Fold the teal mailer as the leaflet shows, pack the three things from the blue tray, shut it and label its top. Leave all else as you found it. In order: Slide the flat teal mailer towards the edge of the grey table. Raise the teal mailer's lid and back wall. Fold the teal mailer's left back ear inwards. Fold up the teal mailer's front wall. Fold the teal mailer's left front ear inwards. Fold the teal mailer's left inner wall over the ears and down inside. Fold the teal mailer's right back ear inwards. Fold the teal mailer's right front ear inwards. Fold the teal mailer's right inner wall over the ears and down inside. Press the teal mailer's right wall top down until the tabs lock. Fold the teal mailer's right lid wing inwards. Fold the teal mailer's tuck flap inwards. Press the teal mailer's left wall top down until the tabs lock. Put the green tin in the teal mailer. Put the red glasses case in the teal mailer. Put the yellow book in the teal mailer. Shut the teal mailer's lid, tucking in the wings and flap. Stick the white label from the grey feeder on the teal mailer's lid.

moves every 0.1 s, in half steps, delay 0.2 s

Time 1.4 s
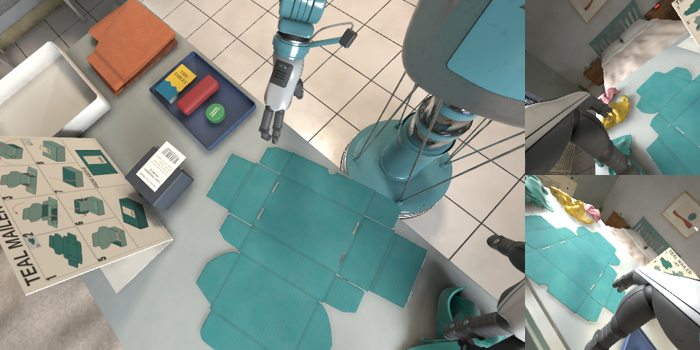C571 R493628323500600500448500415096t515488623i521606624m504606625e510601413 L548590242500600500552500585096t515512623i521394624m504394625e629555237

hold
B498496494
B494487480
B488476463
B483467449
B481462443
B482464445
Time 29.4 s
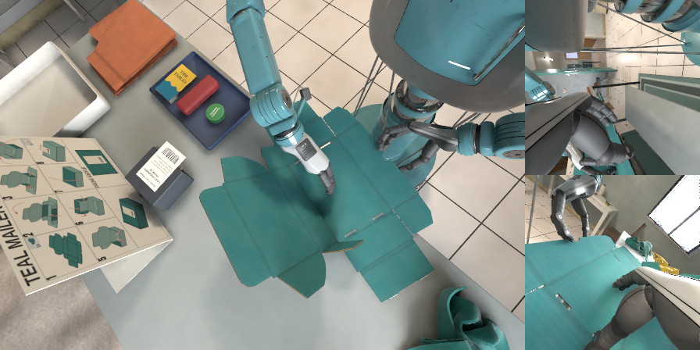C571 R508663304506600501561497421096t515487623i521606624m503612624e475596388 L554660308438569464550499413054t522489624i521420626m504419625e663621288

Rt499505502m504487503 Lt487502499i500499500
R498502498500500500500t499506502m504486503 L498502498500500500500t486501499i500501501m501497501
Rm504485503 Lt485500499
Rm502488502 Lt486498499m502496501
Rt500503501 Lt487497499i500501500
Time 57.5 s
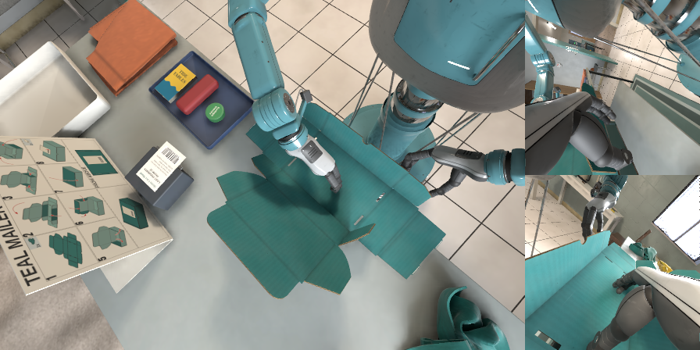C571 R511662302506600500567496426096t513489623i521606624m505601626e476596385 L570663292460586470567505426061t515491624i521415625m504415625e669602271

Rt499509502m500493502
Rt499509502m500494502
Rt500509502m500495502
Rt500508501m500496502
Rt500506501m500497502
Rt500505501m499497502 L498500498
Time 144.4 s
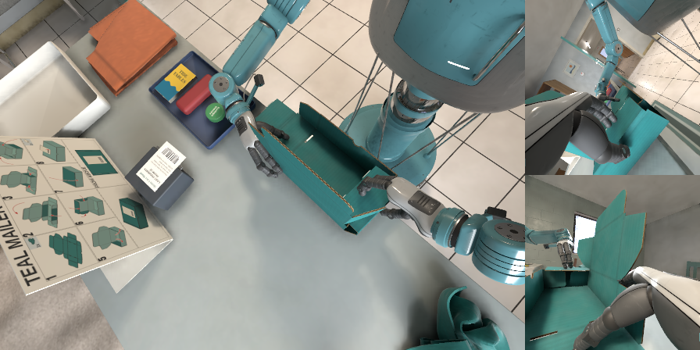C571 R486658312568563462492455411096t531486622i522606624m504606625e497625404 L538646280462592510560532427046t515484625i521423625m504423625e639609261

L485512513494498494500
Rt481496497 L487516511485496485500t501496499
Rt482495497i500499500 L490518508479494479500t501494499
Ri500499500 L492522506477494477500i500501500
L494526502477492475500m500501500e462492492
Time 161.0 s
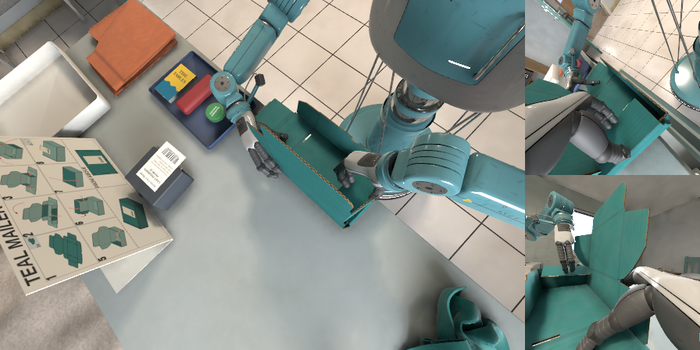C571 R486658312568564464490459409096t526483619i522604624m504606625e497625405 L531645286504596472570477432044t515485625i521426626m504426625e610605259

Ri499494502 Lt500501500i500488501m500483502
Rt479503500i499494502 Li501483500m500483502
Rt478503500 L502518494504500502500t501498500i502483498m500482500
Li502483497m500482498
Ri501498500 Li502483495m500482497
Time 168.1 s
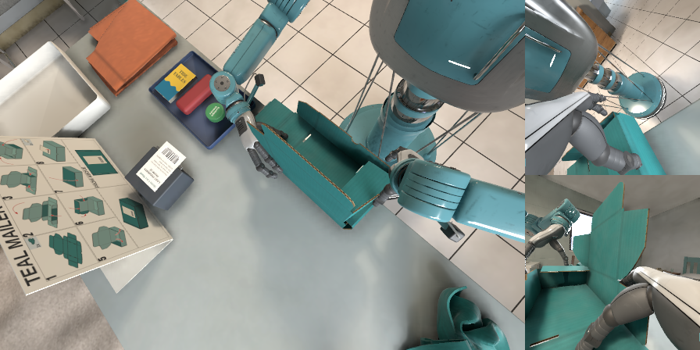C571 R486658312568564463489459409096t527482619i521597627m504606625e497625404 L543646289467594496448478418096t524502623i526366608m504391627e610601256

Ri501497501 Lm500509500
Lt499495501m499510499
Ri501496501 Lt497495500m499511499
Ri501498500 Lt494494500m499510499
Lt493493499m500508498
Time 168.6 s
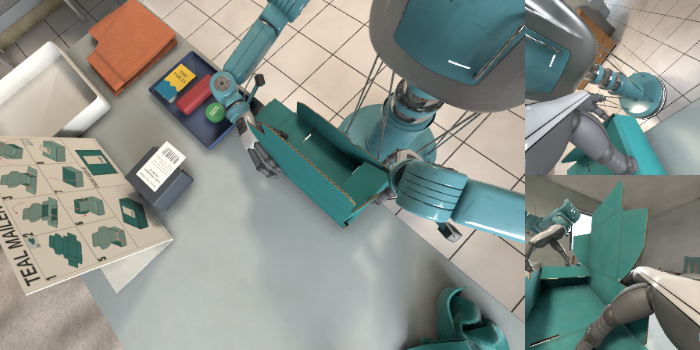C571 R486658312568564463490459409096t527482619i521597626m504606625e497625405 L543646289467594497447479418096t517502623i526366608m504407629e610601256

Lt493492499m501505498
L496510500504504498500
L498512498502510496500
L500514498500518496500
Ri501498501 L500514496500522494500
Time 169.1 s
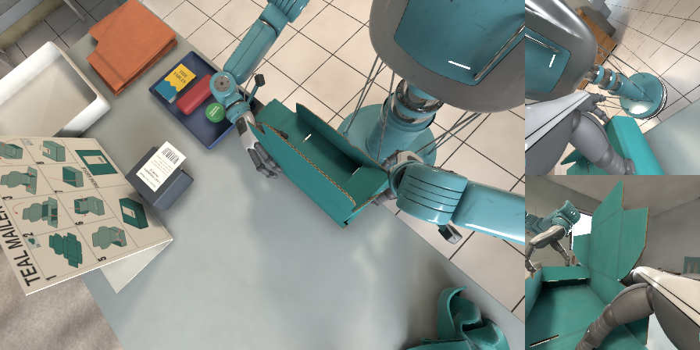C571 R486658312568564464490459409096t527482619i521596626m504606625e497625404 L543647289467594497447479418096t513502622i526366608m504412626e610601256

Ri501497501 L500516496500524494500
L502518496500524494500t495494500m500501499
L502520496500524494500t495494499m501501498
L502520496500524492500m501500497
L502520498502522492500
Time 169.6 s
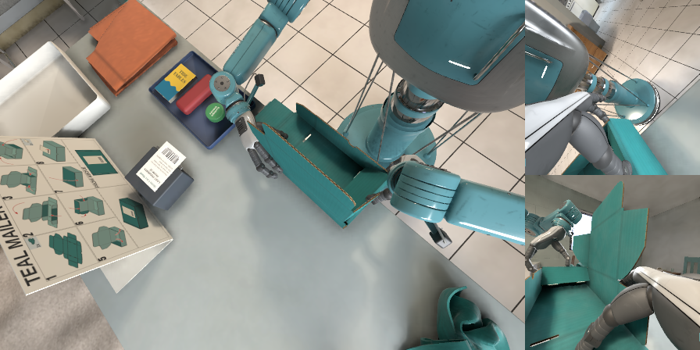C571 R486658312568564463490459409096t527482619i521596626m504606625e497625405 L544648288468595500434477428096t508502621i526366608m504415626e608600256

L500518500m500500499
L498518504504508494500m499500502
hold
hold
hold
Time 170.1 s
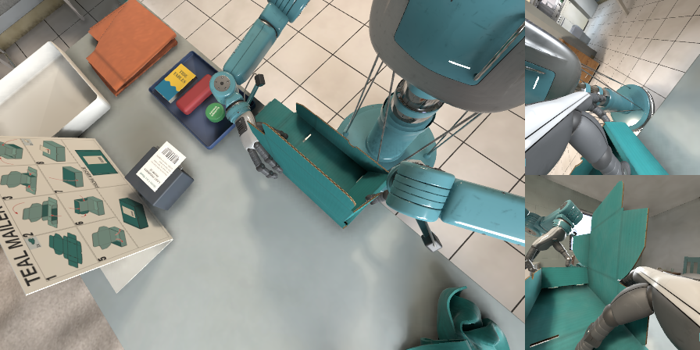C571 R486658312568564463490459409096t527482619i521596626m504606625e497625404 L545648286468595502426476437096t507502620i526366608m504414624e607599256

Ri500498500
hold
L498516506m501501501
hold
hold
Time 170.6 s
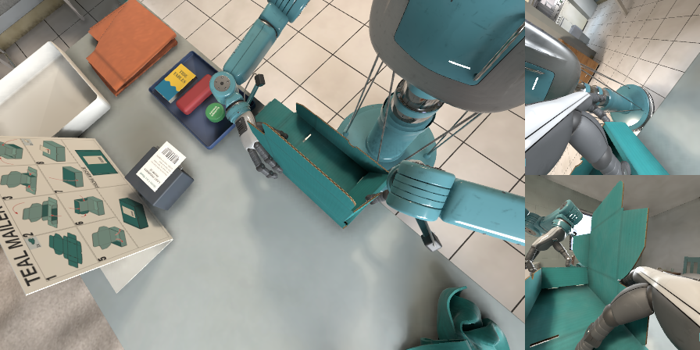C571 R486658312568564463490459409096t527482619i521596626m504606625e497625405 L545648286468595502426476438096t507502620i526366608m504414625e607599256

Lm501502500
Lm500502499
Ri501497501 Lm499502498
Lm498501498
Lm498500498
Ri501496501
Li498506505m500499501
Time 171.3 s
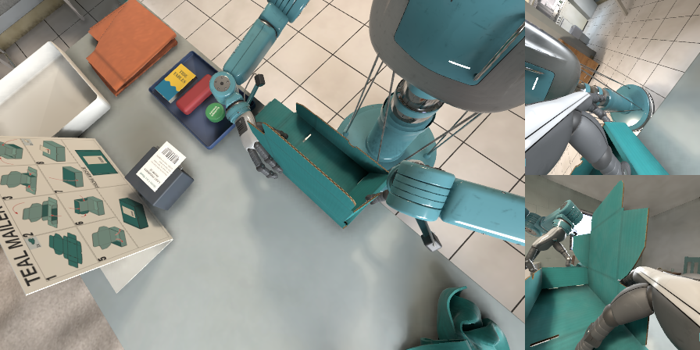C571 R486658312568564464490459409096t527482619i521596626m504606625e497625404 L545648286468595502425476438096t507502620i526366608m504415624e607599256

Li497511508
Ri501498500 Li497515510m501500502
Li499516509
Li501516507
Li501517507
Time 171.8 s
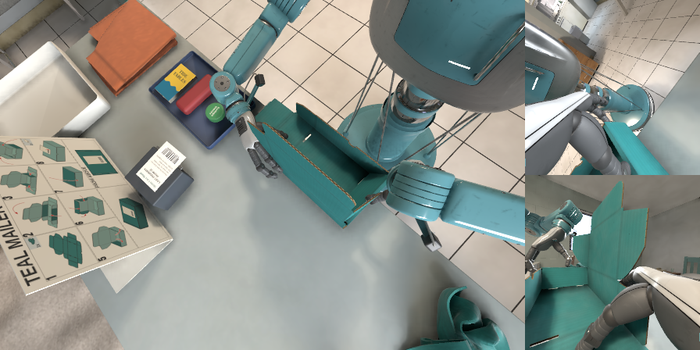C571 R486658312568564463490459409096t527482619i521596627m504606625e497625405 L545648286468595502425476438092t507502620i523377615m503414625e607599256

Li500517505
Ri500498501 Li499517504
Li499517503m501501499
Li499518501
Lt497493499i499518500
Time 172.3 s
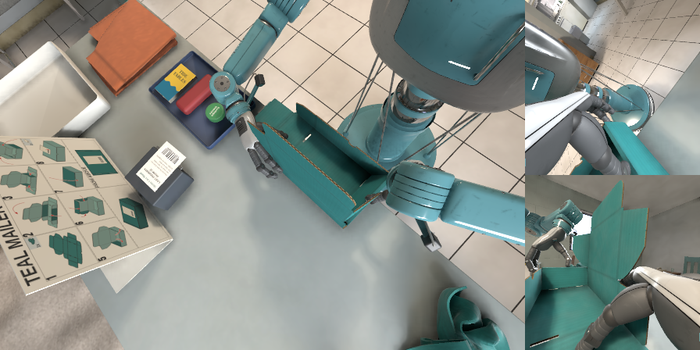C571 R486658312568564464490459409096t527482619i521596626m504606625e497625404 L545648286468595502425476438077t507501620i523404626m504414626e607599256

Lt497493499i499517499m500502499
Ri501499500 Lt499493499i499517497m500502500
Lt500493499i498517497
Ri501500500 Lt500493499i498517496m499500502
Lt501494499i498515496m499499502
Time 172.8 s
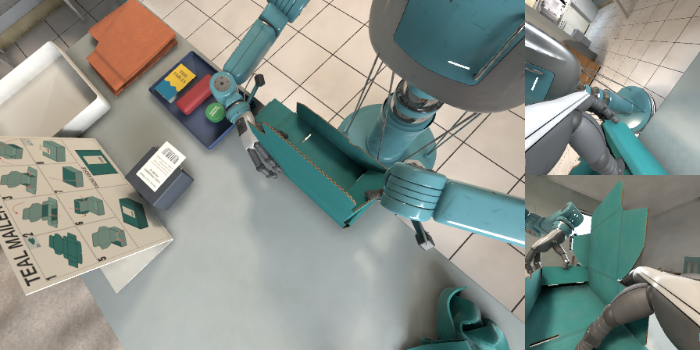C571 R486658312568564463490459409096t527482619i521596627m504606625e497625405 L545650287470595504424479438056t501494619i522429626m504415624e606600257

Lt502494499i499512496m499498502
Lt503494498i499505497m499499500
Ri500500499
hold
Ri501500500
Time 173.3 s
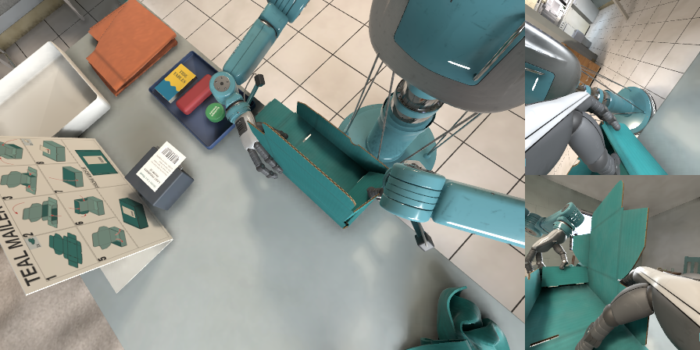C571 R486658312568564464490459409096t527482619i521597626m504606625e497625405 L545650287471596504424480439043t499486617i520444623m503413627e605600257

Ri500497501
hold
Ri500496501
L498500500498498504500
L500496502491494516500
L504494504485490527500
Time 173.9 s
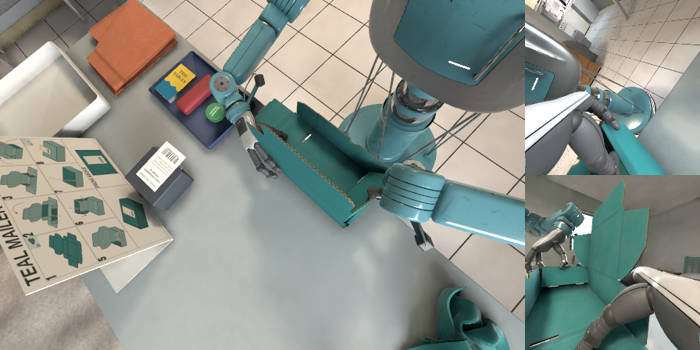C571 R486658312568564464490459409096t527482619i521597626m504606625e497625405 L545650287471596504424479439042t499484616i520443622m503412626e605600257

L506494506483488533500
L506494504485482529500
L504498500493472518500t502498500i502490504m502503499
L500500496504468504500t500496498i503486504m503505498
Ri501498500 L496504494514478491500t499494497i505484504m503507497
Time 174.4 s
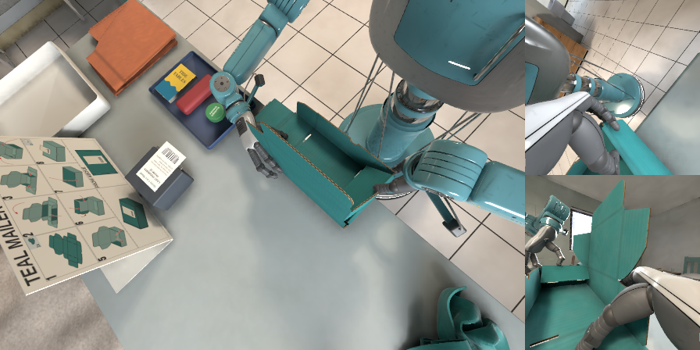C571 R486658312568564463490459409096t527482619i521596626m504606625e497625405 L546649287452587489436457436040t501483616i520444622m503412626e616600255

L494506492523492483500t498493497i504483503m502509498
Ri501498501 L492508492529502477500t499494497i501489502m500508498
Ri500496501 L492510492529508475500t500494497i498503500m497506500
Ri500497501 L490512494527512475500
Ri500499500 L492514496523516479500t502496498i497512498m498498502
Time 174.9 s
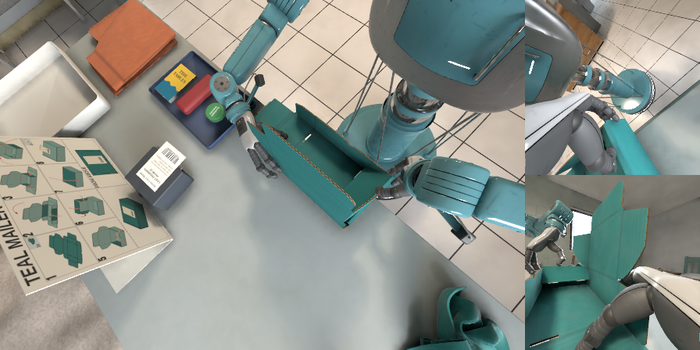C571 R486658312568564464490459409096t527482619i521597626m504606625e497625404 L546649286460592494444471423042t498477613i525422628m507416624e616601255

L492514502517522485500t502496499m498498502
L496516506511522488500
Ri501499500 L498516508504516492500m500502500
Lt500500501m501505499
Lm502507498
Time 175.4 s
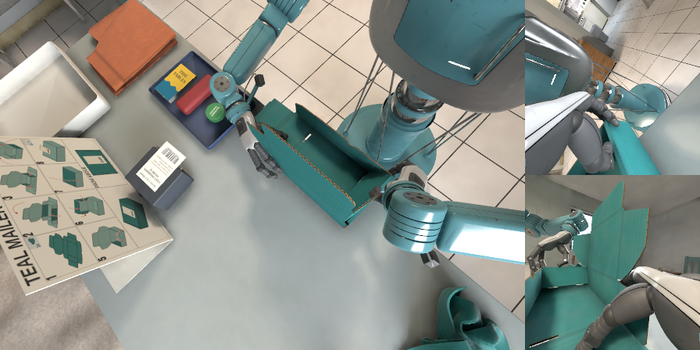C571 R486658312568564464490459409096t527482619i521597626m504606625e497625404 L545649285474595515431492428033t499471608i521435626m503411627e606601257

Ri500498501
Ri500497501 Lt499501501m500497500
Ri500498500 Lt494511506m499485500
Ri500499500 Lt497507507m499483499
Lt500503508m500482498
Lt502502508m500492499
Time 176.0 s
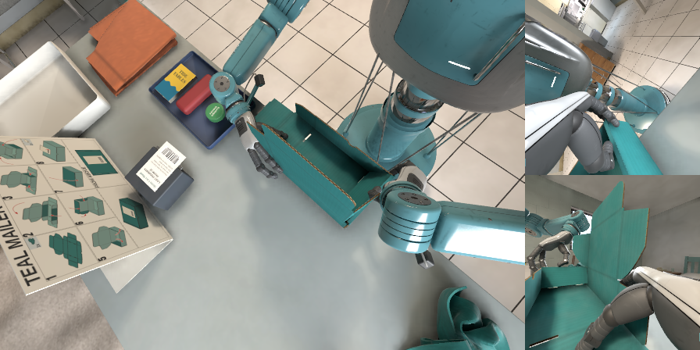C571 R486658312568564464490459409096t527482619i521596627m504606625e497625404 L545649286475596515429493430035t499471608i521435626m504407626e605601257

Lt504500508m501499501
Ri501499500 Lt506497508
Lt506499507
Lt505504507m500501500
Ri500498501 Lt503514505
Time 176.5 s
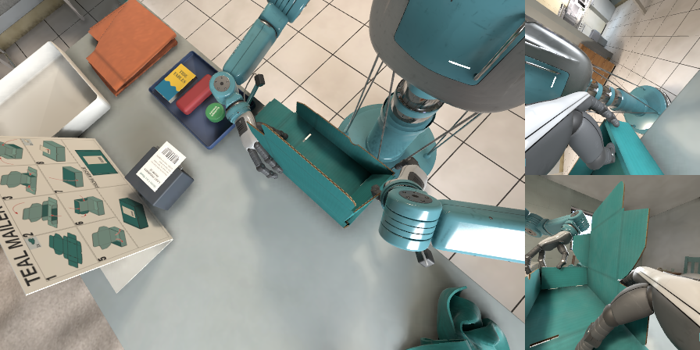C571 R486658312568564464490459409096t527482619i521597626m504606625e497625404 L545649286475596516429493430042t497471617i521435626m504393626e605601258

Ri500497501 Lt501524503i498500500
Ri500498500 Lt501529499i498499500
Ri501499500 Lt502523498i498498500
Lt503518497i499497500
Ri500498501
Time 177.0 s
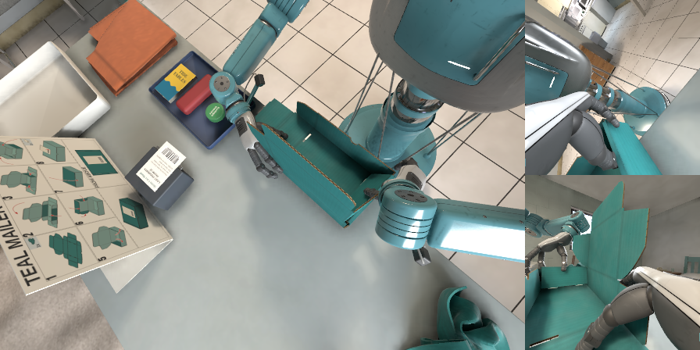C571 R486658312568564464490459409096t527482619i521597626m504606625e497625404 L545650286477596516428494431060t493490622i521436625m504394626e605601258

hold
Ri500499500
hold
Ri501500499 L498504502498500502500
Ri501500500 L500502504492500510500e516494491
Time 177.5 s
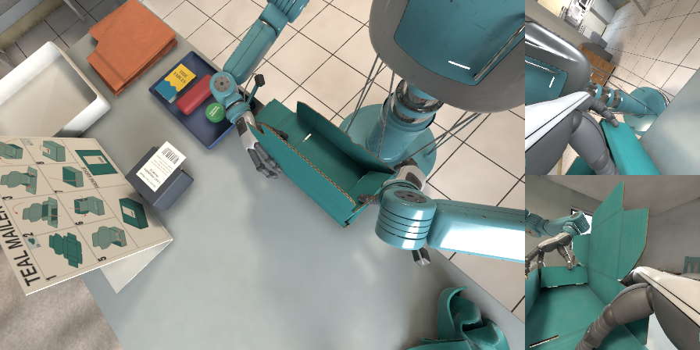C571 R486658312568564464490459409096t527482619i521597626m504606625e497625404 L545650286477596516428494431076t492506619i520435625m504394626e605601258

Ri501498501 L502500506485500517500
Ri500497501 L502498506483502521500t514492505i501500501
Ri500498500 L502498506483502521500t516484506i502501501
Ri500499500 L504500504483498519500t515480505i502502501
L504502504483492519500t515475503
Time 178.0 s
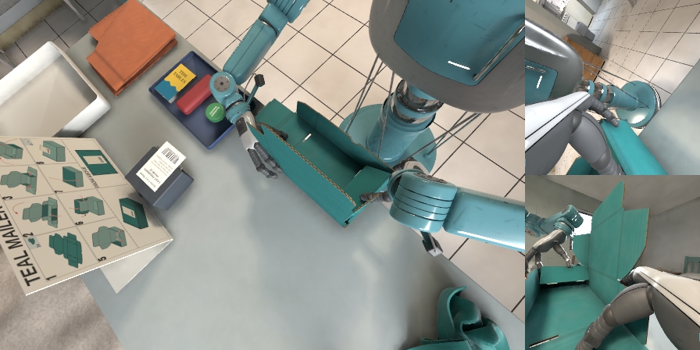C571 R486658312568564464490459409096t527482619i521597626m504606625e497625405 L545650287465593506429477434076t499505621i521434626m504394626e609600256

L506504504483490521500t515478501i499504499
L506504504485490519500t514485501i496505498
L504504502489484516500t512496501
L502504502493480512500
L502504504495478512500t506514499i499502499
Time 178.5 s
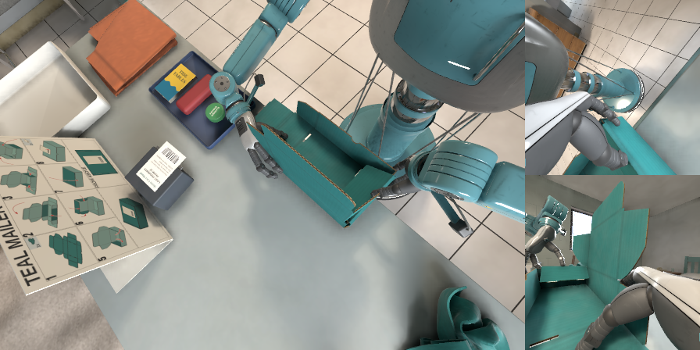C571 R486658312568564464490459409096t527482619i521597626m504606625e497625405 L546648287448585489439454435060t508489624i522434626m504394626e617600254

L500502502498478510500
L498502500502478504500t498512499i502497500
L498502498506480498500t499503500i502495501
L498502498506480496500i501495501
L498502498510484494500i500495502
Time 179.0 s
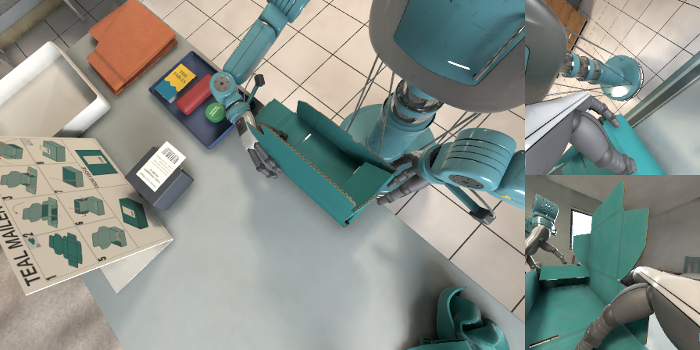C571 R486658312568564464490459409096t527482619i521597626m504606625e497625405 L546649287445580476456449426072t515502624i522436625m504394626e623602255

Ri500498500 L496502496516494491500t500499500i498497501
L494502494521504487500i497500501
L494502494523506487500i497503500
L492502496525508487500i498505499
Ri500498501 L492502496525510487500i499505498
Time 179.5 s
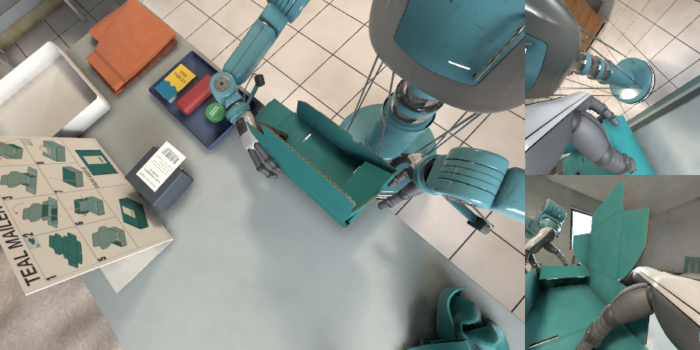C571 R486658312568564464490459409096t527482619i521596626m504606625e497625405 L546649286454587484458462418072t514501624i521433627m504394626e622602255

Ri500497501 L490502496523512489500i500502498
L492502496523514489500i502499499
Ri501496501 L492504496521518489500i503497499
L492504496515526489500i504494501
Ri501497501 L494502500510528492500i503493502
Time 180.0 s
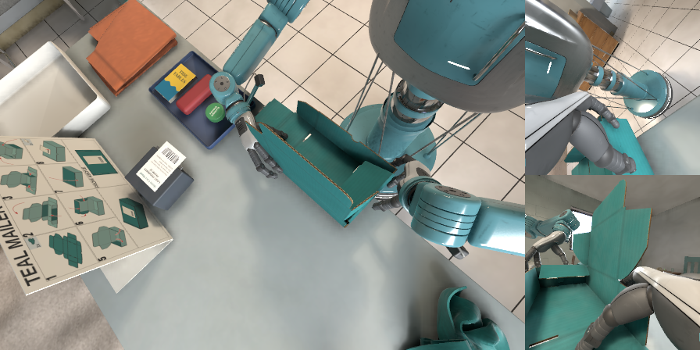C571 R486658312568564464490459409096t527482619i520596626m504606625e497625405 L546650286464593507446486417070t514501624i521438624m504394626e616602256

Ri500498500 L496502500504518496500i500496502
Ri500499500 Lt496500500i498501501
Lt493498500i497504500
Lt491495500
Lt494493500i499494499
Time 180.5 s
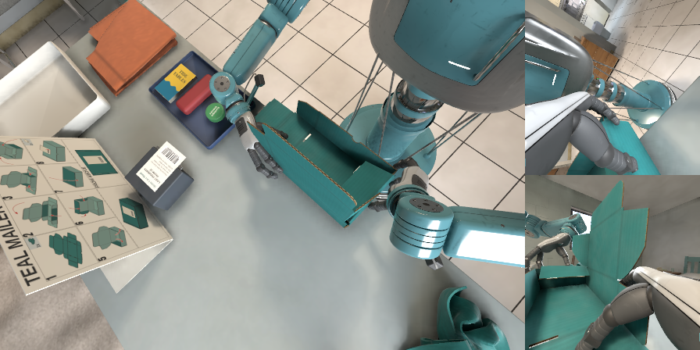C571 R486658312568564464490459409096t527482619i521596627m504606625e497625405 L545650286470594518434493425073t517501624i522432626m504394626e610602257

Ri500499500 Lt500482501i499488501
Li499483502
Lt500486500i500483501
Ri500506499 Lt498492499i501482499
Ri500510498 Lt498492499i502483498
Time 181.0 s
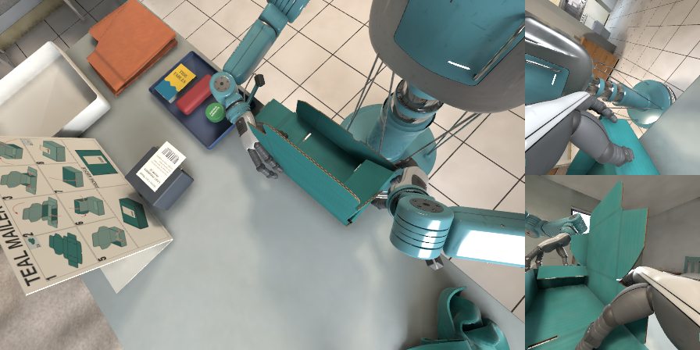C571 R486658312568564464490459409096t527482619i521595627m504606625e497625405 L545650286470594517434493425065t518488626i521421627m504394626e610602257

L498500502t498491499i503483497
Ri500505499 Lt499491499i502483496
Lt499491498i501483494
Lt499491498i500486494
Lt499491498i500490495
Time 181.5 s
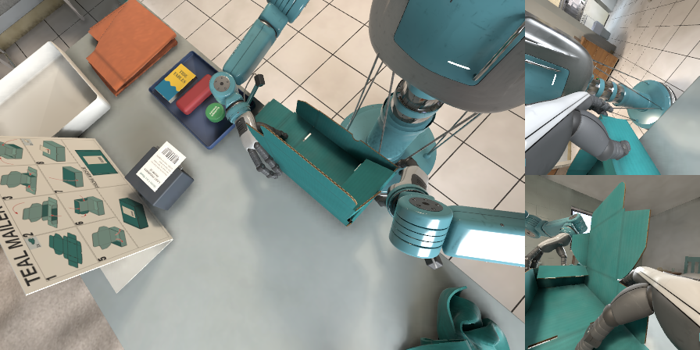C571 R486659312568564464490459409096t527482619i521605624m504606625e497625405 L545650286470594518434493425069t519477624i524392623m504394626e609602257

Li501489494
Ri501502499 Li501491494
Ri501503499 Li501492494
L498502500504502498500i501492494
L498500498510504492500i501491493
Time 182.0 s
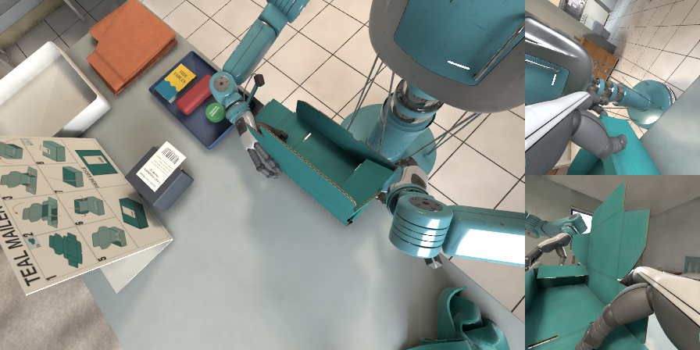C571 R486658312568564464490460409096t527482619i521604625m504606625e497625405 L545650286470594518434493426069t520469622i524375614m504394626e609602257

L496498498515504489500
L496498498517504487500i500497497
L496498500519504487500
L496498500519500487500e474496507
L496498498519496485500e476488503
